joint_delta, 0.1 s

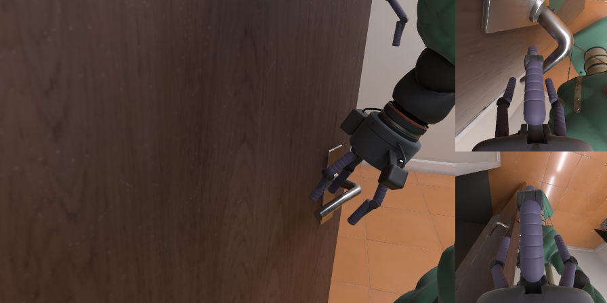R joints -10 21 2 88 -21 74 16, 537 -187 1225, 0 0 -100, 0 -100 0, 102. L joints -43 8 39 121 -64 50 86, 334 61 1026, 33 35 -88, -13 -90 -41, 67. Torso joints 299. Camera -40 465 1338, 80 -45 -40, -49 -87 1

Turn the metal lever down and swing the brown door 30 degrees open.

L434475450512600549442500
